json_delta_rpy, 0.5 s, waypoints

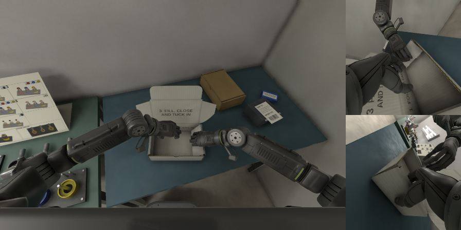R 408 -121 43, 33 14 -93, -6 99 13, 34, tips 12 16 104, 18 62 105, 3 63 105, -10 63 103, -23 64 92. L 407 15 117, 22 -3 -97, -7 100 -5, 43, tips 12 -11 104, 18 -67 105, 3 -67 105, -10 -68 102, -23 -69 92. Base. Head 0 56. Camera 124 -1 704, 56 0 -83, 0 -100 0

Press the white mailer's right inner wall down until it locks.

{"right": {"position": {"x": -0.3, "y": -1.7, "z": -20.7}, "rotation": {"roll": -0.8, "pitch": 0.9, "yaw": 0.0}, "grip": 0.41, "thumb": {"thumb_x": 0.1, "thumb_y": -0.3, "thumb_z": 0.0}, "index": {"index_x": 0.0, "index_y": -1.3, "index_z": -0.2}, "middle": {"middle_x": 0.0, "middle_y": -0.7, "middle_z": 0.0}, "ring": {"ring_x": 0.0, "ring_y": 0.1, "ring_z": 0.0}, "little": {"little_x": 0.1, "little_y": -0.7, "little_z": 0.0}}, "left": {"position": {"x": -0.8, "y": -7.0, "z": -60.0}, "rotation": {"roll": 0.1, "pitch": 0.5, "yaw": 0.5}, "thumb": {"thumb_x": 0.1, "thumb_y": 0.0, "thumb_z": 0.0}, "index": {"index_x": 0.0, "index_y": -0.3, "index_z": 0.0}, "middle": {"middle_x": 0.0, "middle_y": -0.2, "middle_z": 0.0}, "ring": {"ring_x": 0.0, "ring_y": -0.3, "ring_z": 0.0}, "little": {"little_x": 0.1, "little_y": -0.2, "little_z": 0.0}}}
